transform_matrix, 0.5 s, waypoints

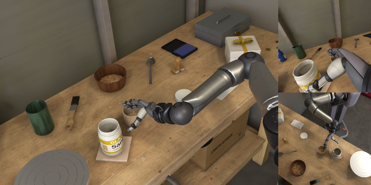R 494 -367 1006, 88 10 -46, 12 -99 1, 81, tips 12 -20 98, 18 99 99, 3 99 100, -10 99 97. Camera 419 375 1724, 2 -77 -64, -100 4 -9
matrix: 0.459 0.119 0.880 0.494 0.061 -0.993 0.102 -0.367 0.886 0.007 -0.463 1.006; gripper: 0.081; thumb: 0.012 -0.020 0.098; index: 0.018 0.099 0.099; middle: 0.003 0.099 0.100; ring: -0.010 0.099 0.097

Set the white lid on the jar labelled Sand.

matrix: 0.814 0.317 0.487 0.372 0.290 -0.948 0.132 -0.471 0.503 0.033 -0.863 1.027; index: 0.018 0.098 0.098; middle: 0.003 0.100 0.100; ring: -0.010 0.100 0.097
